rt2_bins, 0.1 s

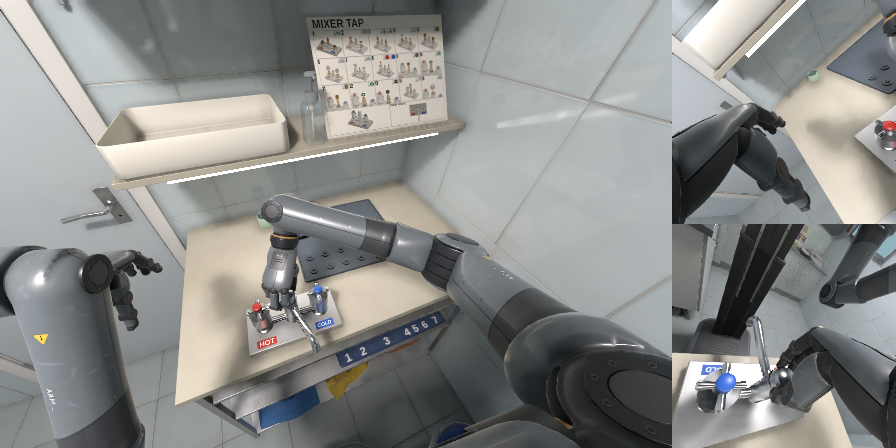R 475 6 135, 1 1 -100, -87 49 0, 27, tips 17 23 123, 25 66 124, 6 67 125, -13 40 65. L 468 267 272, 0 0 -100, -100 0 0, 96, tips 17 13 122, 29 -106 123, 6 -107 125, -18 -107 121. Base. Camera 131 -22 681, 71 -19 -68, -26 -96 0

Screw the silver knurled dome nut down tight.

0 128 128 128 128 128 96 222 128 128 128 128 127 127 128 127 128 128 128 127 128 128 128 128 128 128 0 128 128 128 128 128 128 128 128 128 128 128 128 128 128 128
